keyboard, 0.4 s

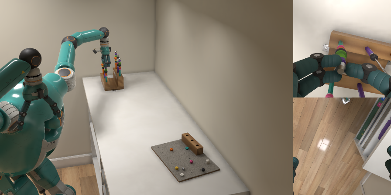R -391 606 1087, -1 100 0, 71 0 70, 126, tips 0 -75 146, 12 74 147, -12 74 147. L -278 803 2187, 0 100 0, -42 1 91, 3, tips 0 12 129, 12 -9 131, -12 -7 130. Base. Camera 1772, 0 43 90, 100 0 0

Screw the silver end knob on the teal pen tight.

L> d3 s1 e50 x3 thumb 0 -1 0 index 0 0 -1 middle 0 1 0
